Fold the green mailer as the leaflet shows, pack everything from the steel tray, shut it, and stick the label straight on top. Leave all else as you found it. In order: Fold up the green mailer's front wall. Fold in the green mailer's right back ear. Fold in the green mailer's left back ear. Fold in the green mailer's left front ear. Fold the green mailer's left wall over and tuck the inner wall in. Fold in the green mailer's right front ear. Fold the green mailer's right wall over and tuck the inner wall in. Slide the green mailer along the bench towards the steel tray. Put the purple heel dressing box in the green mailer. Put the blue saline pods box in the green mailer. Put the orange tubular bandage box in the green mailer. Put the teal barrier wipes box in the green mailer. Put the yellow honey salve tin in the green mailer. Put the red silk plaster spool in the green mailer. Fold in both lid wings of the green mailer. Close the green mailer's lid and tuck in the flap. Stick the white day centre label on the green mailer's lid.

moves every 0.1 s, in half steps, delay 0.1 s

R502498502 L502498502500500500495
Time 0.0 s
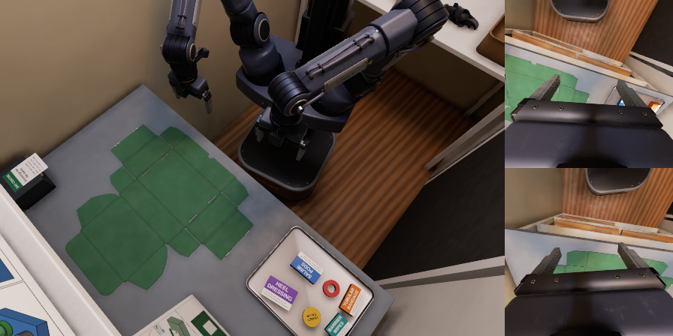C566 R453708403500600500588500452110e468611470 L520685349500600500587500451110e587611387

R499478484496502502500 L499494514498510500500
R494444454492506505496 L493486533496526500491
R492420432489508507500 L490480547494536498500
R492414426489508509494 L488478551494540498491
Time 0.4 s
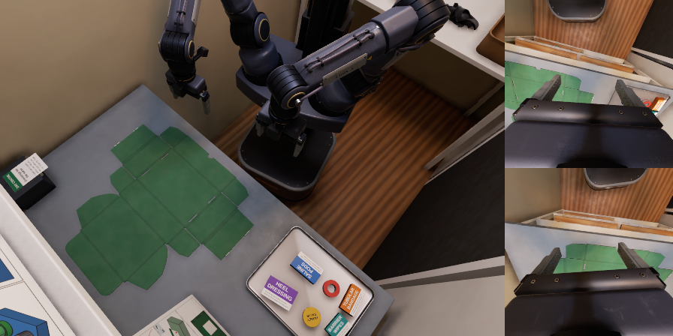C566 R452701397498600497586500449109e468611469 L519684354500600498581499441101e588611388

R490416431489508509500 L488478549492538499500
R490416431487508509500 L488478549492538499495
R490416431487508509500 L488480549494540498500
R492416428487508507496 L488478549494540498496
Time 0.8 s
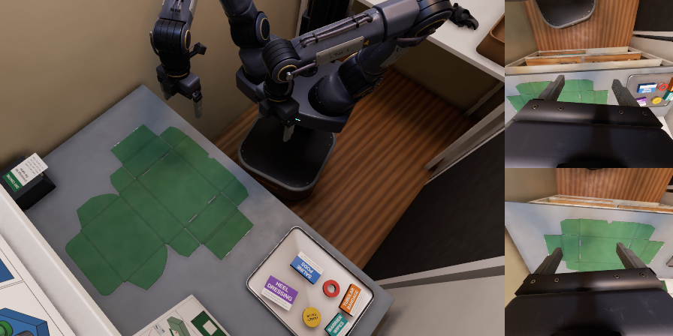C566 R450683382491599488583501444104e468611465 L516679364500600493562494421092e590610391

R492414426487508507500 L488478551494540498500
R490416431489508509500 L488478551494538498495
R494438448491506507500 L488480549494538498500
R498468474 L488478549494538498496
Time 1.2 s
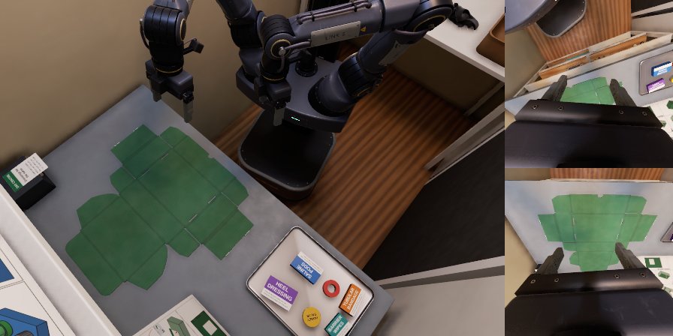C566 R448668368486597482580500440100e468612457 L513676372499599489540490409083e591609394

L488478551494538498500
L488478551494540498495
L486480549494540498500
L486478549494540498496
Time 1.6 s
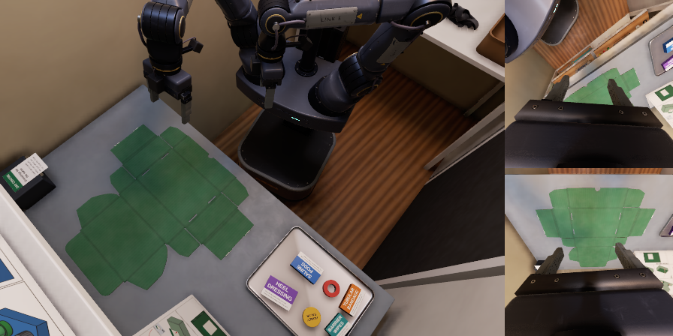C566 R448664365484597479579500439100e468612454 L510671384496599484509485402074e591608396

L488478549494538498500
L488478551494538500495
L486480551494538500500
L486480551494538498496
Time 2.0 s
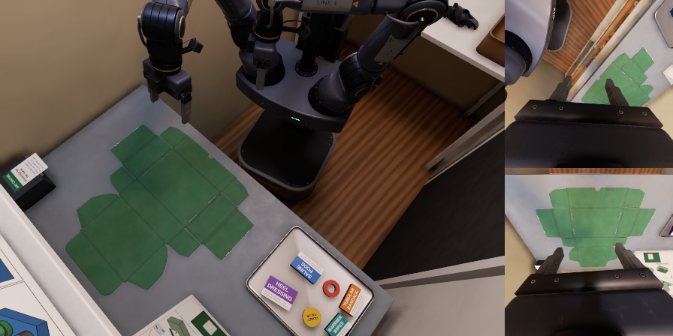C566 R448664365484597479579500439100e468612455 L507666394491598482481480404065e590608397

L486480549494538498500
L488480549494538498495
L488478551492540499500
L488478551492540499500
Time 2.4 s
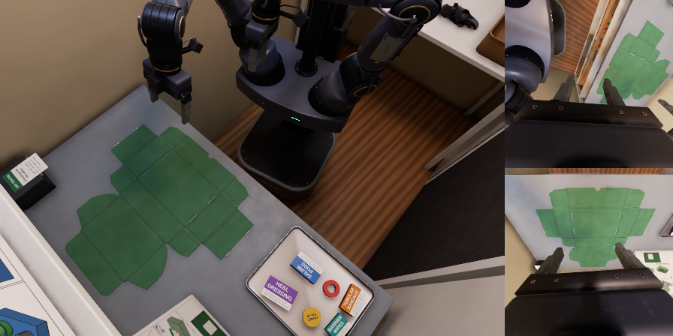C566 R448664365484597479579500439100e468612455 L504663403488597480458477412056e588608398

L491484539496530500500
L495492518
L500498504500502500500
hold
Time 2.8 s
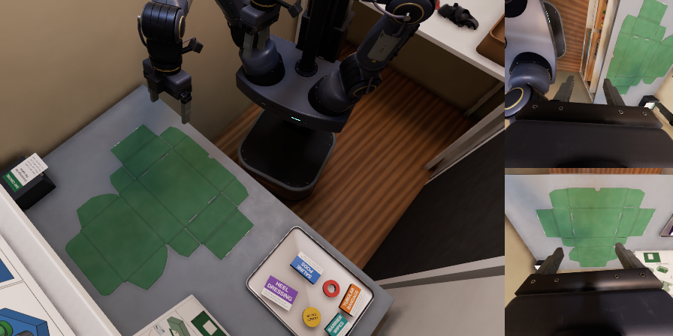C566 R448664365484597479579500439100e468612455 L502660411484597480441474423056e586608399

L502500502
hold
hold
R504496502 L504498502
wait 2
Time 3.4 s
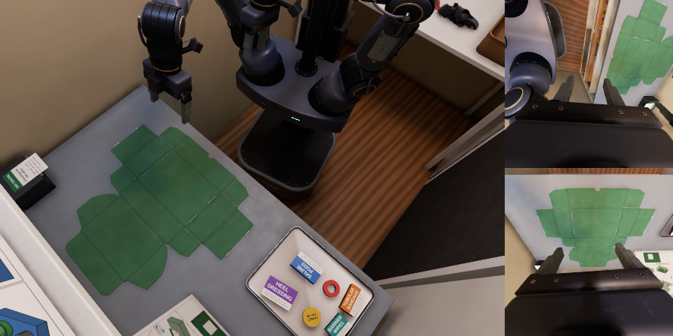C566 R448664365484597479579500439100e468612455 L502660411484597479441474423056e586607399

hold
B501501499
B509506495
R502500502 B522514488
L502500496 B535522480
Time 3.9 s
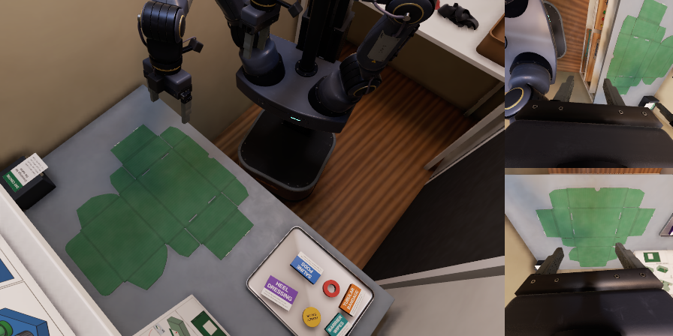C566 R448664365484597479579500439100e468612454 L502660410484597479441474424056e586607397

B543526476
B542525477
B534520481
B520513488
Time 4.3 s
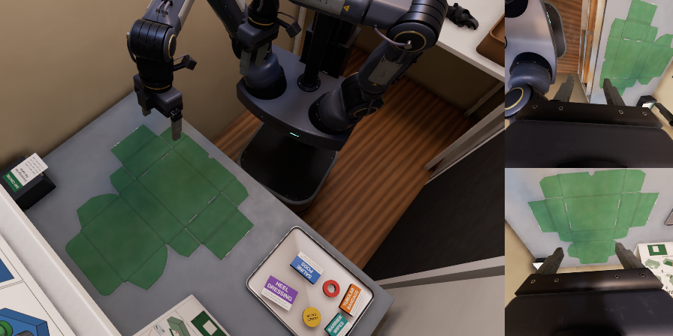C566 R444664353483597480576500435100e469612440 L500660396483597480437474427056e582607376

hold
R502496506
hold
hold
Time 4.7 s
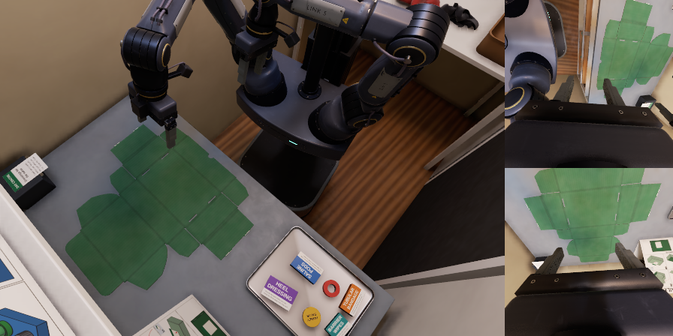C566 R442664349483597481574500432100e469612436 L499660389482597481435474429056e581607370

hold
hold
hold
hold
R502504500 L502504500
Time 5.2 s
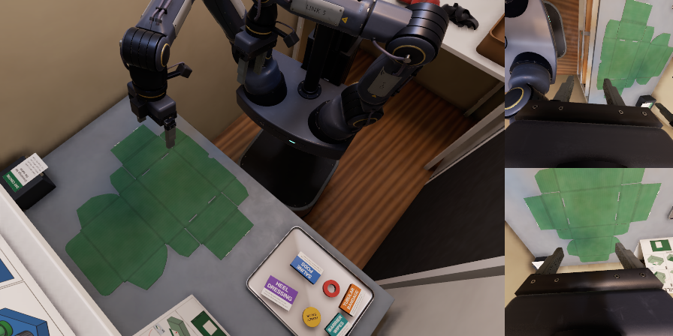C566 R441664348483597481574500432100e469612436 L499660389483597481435474429056e581607370

R502514500e500516498 L502514500e500516500
R502526502e500530498 L502528502e500530500
R502538502e500542500 L502538502e500542500
R502546502e500544500 L502546502e500544500
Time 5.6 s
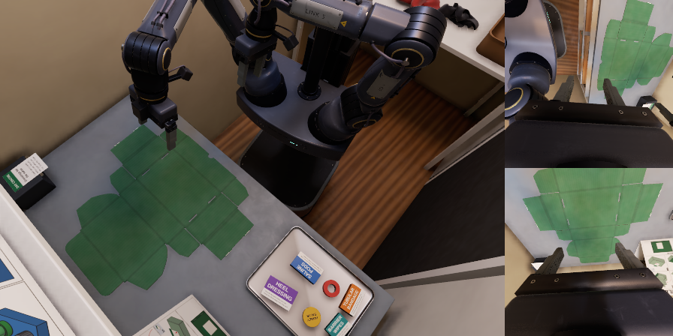C566 R441667348483597481574500432100e469615436 L499663389483597481435474429056e581610370

R502552502e500546500 L502554502e500546500
R502550502e500546500 L502552502e500546500
R502546500e498546500 L502546500e500546500
R502542500e498544498 L502540500e500544498
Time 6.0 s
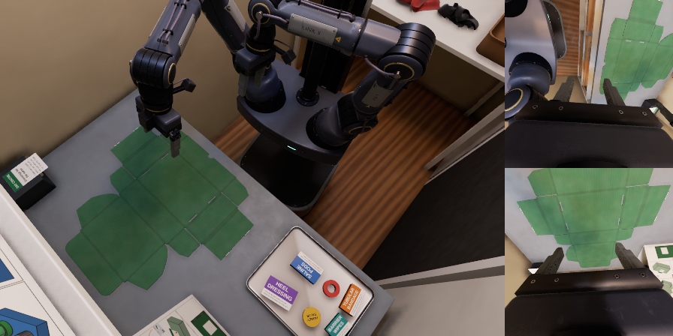C566 R441678348483597481574500432100e469625436 L499674389483597481435474429056e581620370

R502542500e500544498 L502542500e500544498
R502542502e500542500 L502542502e500542500
R502542502e500542500 L502544502e500542500
R502538502e500542500 L502540502e500542500
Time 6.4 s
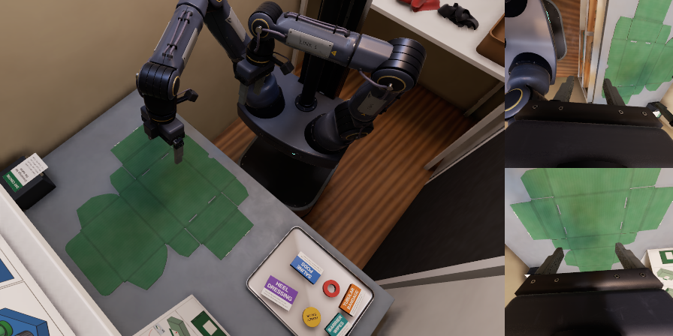C566 R441687348483597481574500432100e468634436 L499683389483597481435474429056e581629370

R502538502e500542498 L502538502e500542500
R502540502e500542498 L502538502e500542500
R502542500e500542498 L502542502e500542500
R502540500e500542498 L502542500e500542500
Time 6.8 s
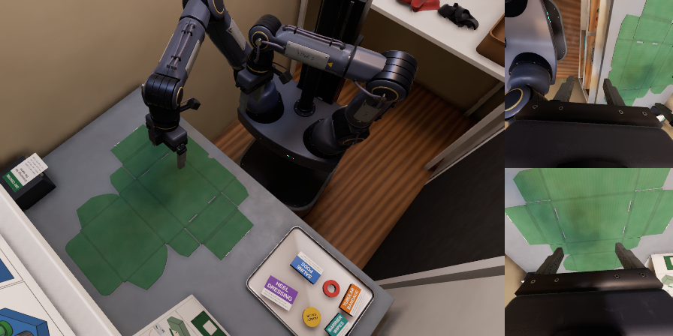C566 R441696348483597481574500432100e469643436 L499692389483597481435474429056e581638370

R502540502e500544498 L502542500e500544500
R502540502e500544500 L502540500e500544500
R502538502e500544500 L502538502e498544500
R502530500e500544498 L502532502e498544500
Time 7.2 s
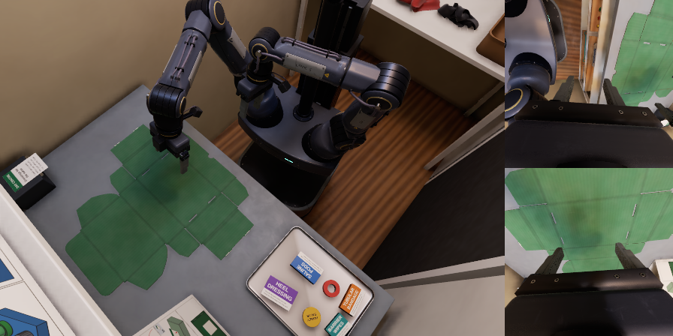C566 R441705348483597481574500432100e469652436 L499701389483597481435474429056e581647370

R502516500e500530498 L500518502e498530500
hold
hold
hold
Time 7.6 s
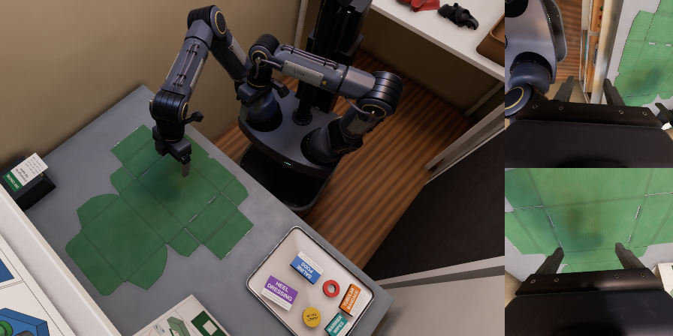C566 R441709348483597481574500432100e469658436 L499705389483597481435474429056e581653370

hold
R500500502
R496508496
R478530478
R461552459 L502500500
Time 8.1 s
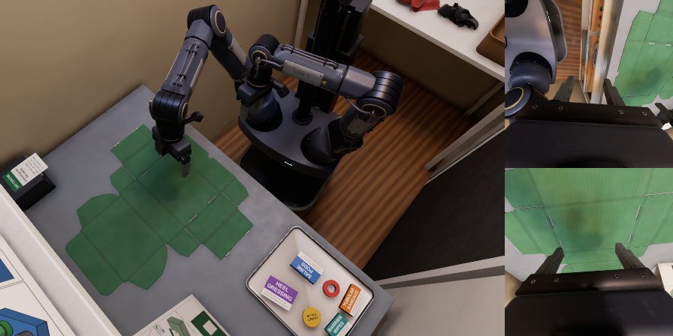C566 R441710348483597481574500432100e468658435 L499705389483597481435474429056e581653370

R452564452498500502500
R456562453
R454562454
R456560455498500502500
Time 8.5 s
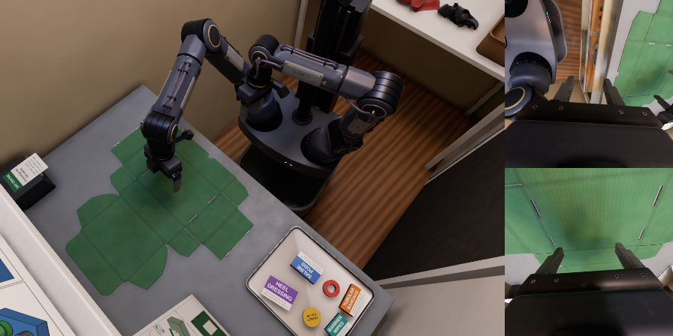C566 R432722339482596481574500432100e464662426 L499705389483597481435474429056e581653370

R469552470
R487542483
R496532494
R504526504 L504510504498500502500
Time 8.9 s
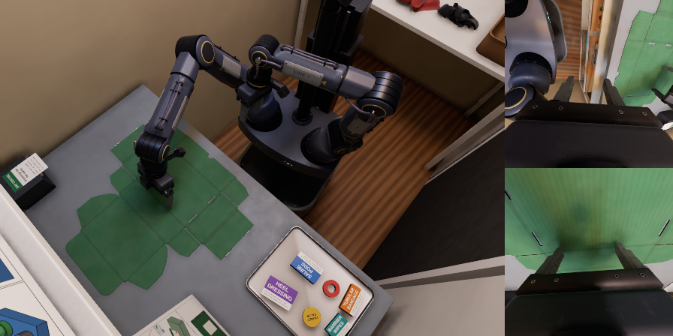C566 R425733332482596480574500432100e460667418 L499705389483597481435474429056e581653370

R520514522 L509540507489500511500
R537512539 L511568513479500518500
R546514548 L513580515478500520500
R546514548 L511570513482502520500
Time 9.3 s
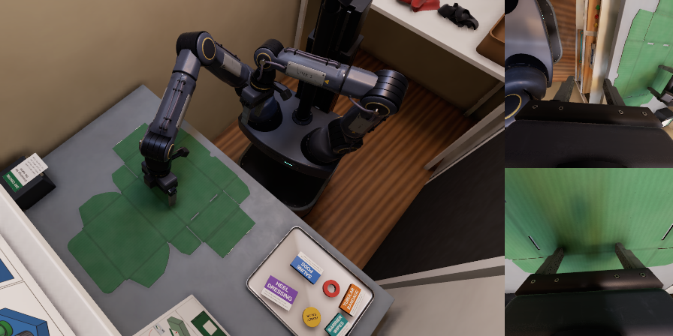C566 R428735335481596479574500432100e461665421 L500713390476593474437465431056e584652371

R544514547 L509540507489502511500
R546514548 L504512504496500504500
R546514548
R546514550
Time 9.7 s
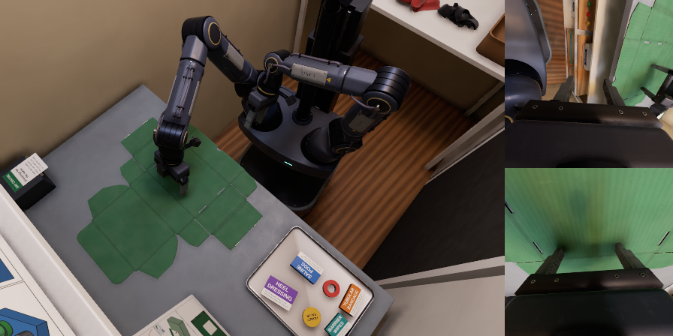C566 R436735343480595478574500433100e465660430 L501723392468588465440453435056e585652372

R546514550 L502498502
R548514550
R548512550
R546514550
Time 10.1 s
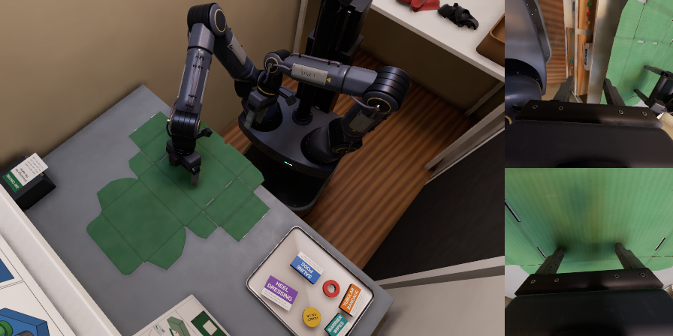C566 R443735351480595478574500432100e469657439 L501722392468588466440453435056e585652372

R546514550
R542514545
R529514530
hold
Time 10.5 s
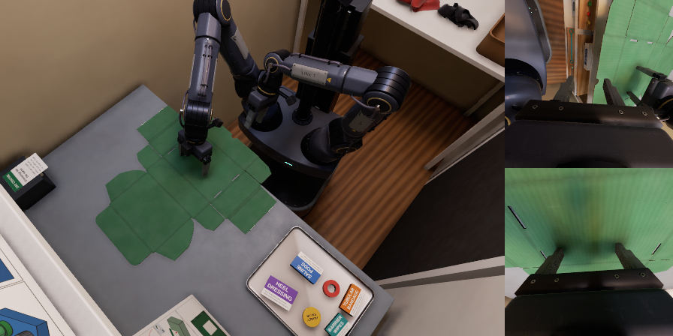C566 R451735360479595478574500433100e472656448 L502722392468588466440453435056e585652372

hold
hold
R518512519
R531512534504498498500
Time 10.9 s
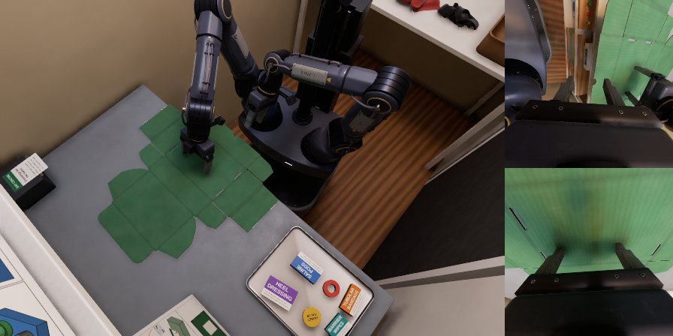C566 R453735362480596478574500433100e473655449 L502722392468588466440453435056e585652372

R539512541502496498500
R537508537504496496500
R526490526504496496500
R511474511505498494500
